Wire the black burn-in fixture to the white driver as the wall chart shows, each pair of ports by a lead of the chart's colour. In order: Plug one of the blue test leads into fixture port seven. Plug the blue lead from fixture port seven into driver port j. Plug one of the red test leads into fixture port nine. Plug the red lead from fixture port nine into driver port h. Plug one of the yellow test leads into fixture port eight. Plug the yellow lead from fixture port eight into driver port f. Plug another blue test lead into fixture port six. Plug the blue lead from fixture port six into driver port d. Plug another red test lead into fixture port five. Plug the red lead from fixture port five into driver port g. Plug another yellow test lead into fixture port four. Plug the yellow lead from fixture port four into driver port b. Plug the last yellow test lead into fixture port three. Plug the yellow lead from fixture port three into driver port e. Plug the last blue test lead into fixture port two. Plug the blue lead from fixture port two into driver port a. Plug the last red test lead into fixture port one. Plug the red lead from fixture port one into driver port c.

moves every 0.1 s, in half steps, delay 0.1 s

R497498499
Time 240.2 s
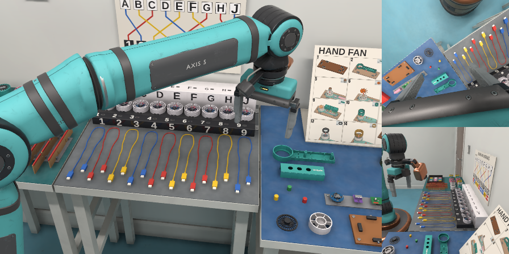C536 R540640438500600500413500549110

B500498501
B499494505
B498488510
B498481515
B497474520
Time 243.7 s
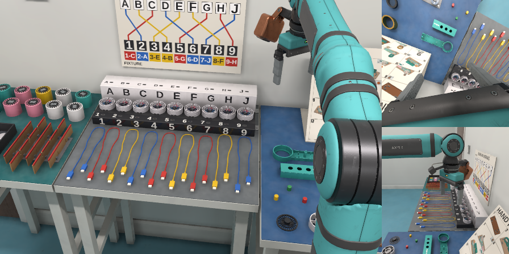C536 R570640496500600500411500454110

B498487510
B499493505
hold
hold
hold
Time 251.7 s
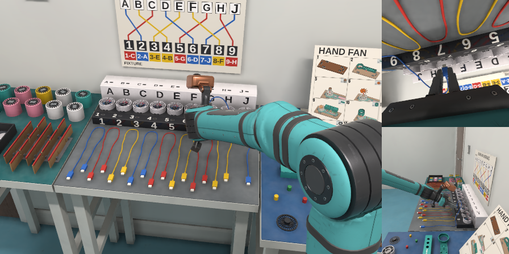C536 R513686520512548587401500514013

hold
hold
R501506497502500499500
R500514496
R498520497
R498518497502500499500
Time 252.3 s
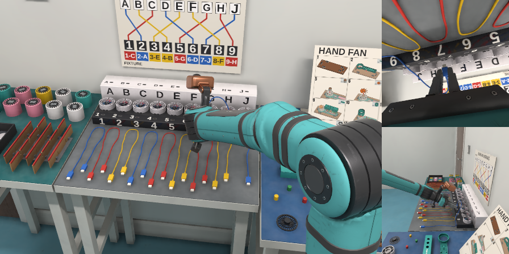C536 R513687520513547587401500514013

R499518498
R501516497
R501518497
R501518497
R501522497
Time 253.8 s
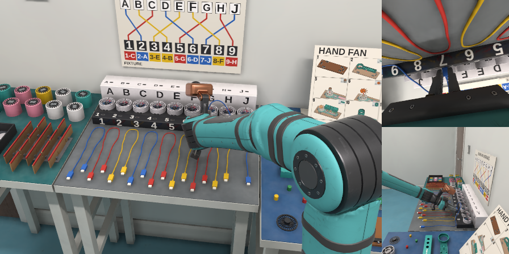C536 R513692520514547587401502515013

hold
R501496497500500500500
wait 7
R501498497500500500511
hold
hold
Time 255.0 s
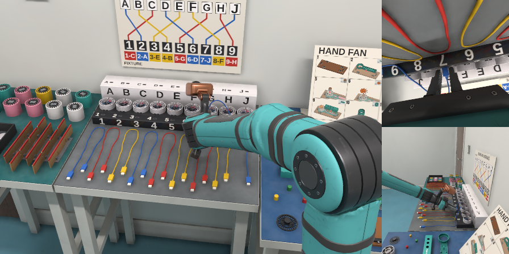C536 R513692520513548587401501514024

hold
R500496496498500501500
R496488476491500501500
R497480454481500503500
R500480438470498505500
R508484431461498506500
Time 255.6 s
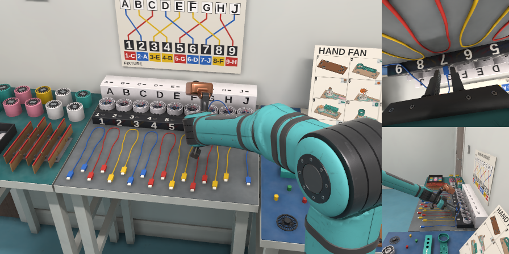C536 R513691516513552584401502515024

R516490433457498507500
R523494435452498507500
R527496435451498508500
R530498436448498508500
R529498434448498508500
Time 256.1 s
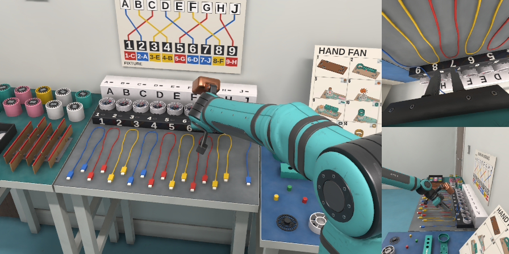C536 R517690504510575565401502513024

R529494434448498508500
R529496434448498508500
R530494433449498509500
R531494434448498508500
R530492433448498508500
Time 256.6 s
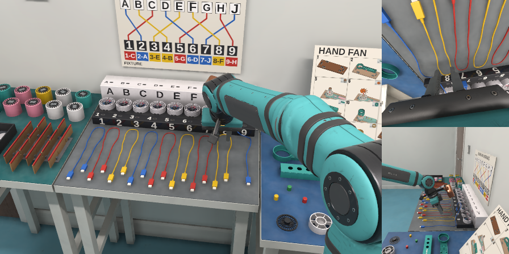C536 R523689491506593536401502511024

R531492434449500506500
R532492432449500506500
R533490433449500506500
R535490432448498508500
R533488433448498508500
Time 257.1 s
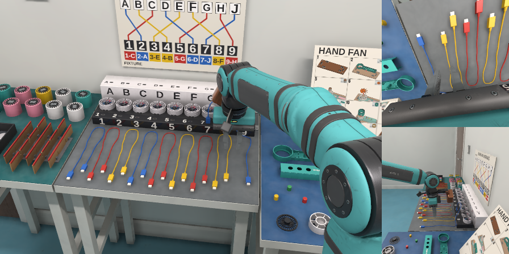C536 R529688479501600503400501510024

R535486432448498505500
R533486433448500505500
R533488433448500505500
R533498436451500505500
R530512443456500505500
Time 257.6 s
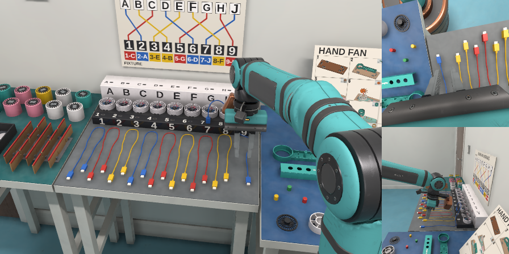C536 R536686466497595470400500508024

R522534457466500503500
R513548475
R507542488
hold
hold
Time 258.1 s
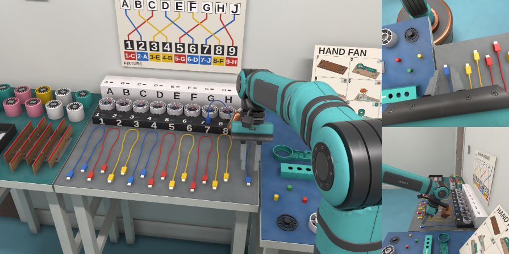C536 R539693460496588453400500508024

hold
hold
R499516498
R499534498
R499544498
R501542497
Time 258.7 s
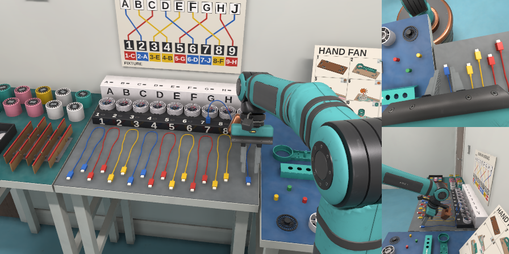C536 R540695460496588453400500508024

R501526497
hold
hold
R499500498500498500476
hold
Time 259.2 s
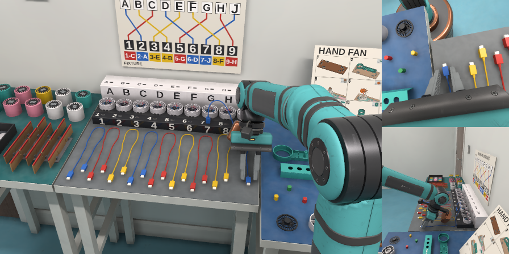C536 R540701460496588453400500508024

hold
hold
R499494498503500501500
R500474507511502498500
R501452521522502498500
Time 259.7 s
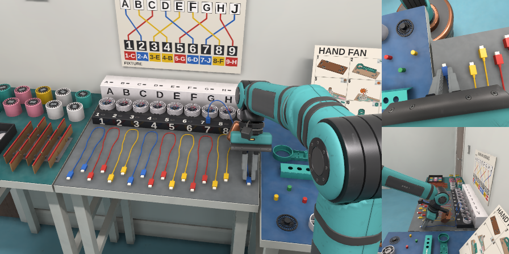C536 R540701460496588453400500507013

R503432538533502496500
R507426555542500495500
R508432568546500494500
R508436576548502493500
R506442579549502495500
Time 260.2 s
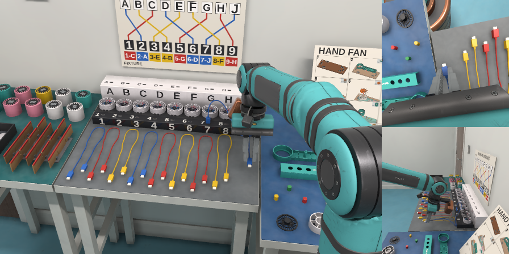C536 R540689469498597475400501508013

R507442581551502494500
R507442581551502494500
R507442581551502494500
R508444583551502494500
R508444583551500494500
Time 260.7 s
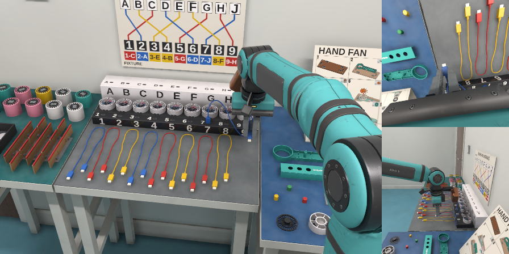C536 R541678485502600507401501510013

R509450584551500494500
R509456587551502494500
R509464592551502494500
R509472594551502494500
R511480598551502494500
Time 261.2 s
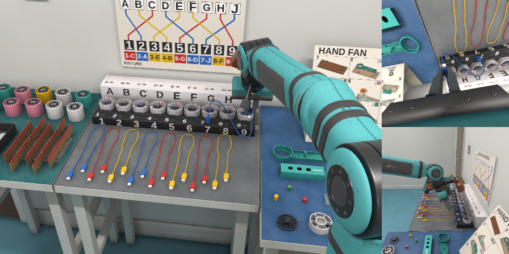C536 R543670503505592539401501512013

R510488601551500494500
R510492601551500494500
R511494602552502492500
R511496602551502494500
R511500602548502493500
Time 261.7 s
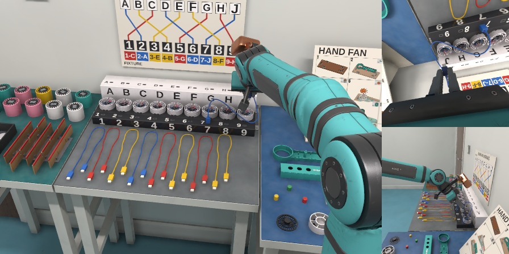C536 R545668522509574566401501513013

R510510596543500493500
R509518592539500494500
R507526581533500496500
R507526569528500496500
R504520550521500499500
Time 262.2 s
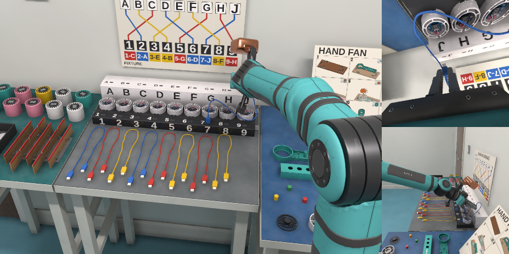C536 R546670541512554584401500514013

hold
hold
hold
hold
hold
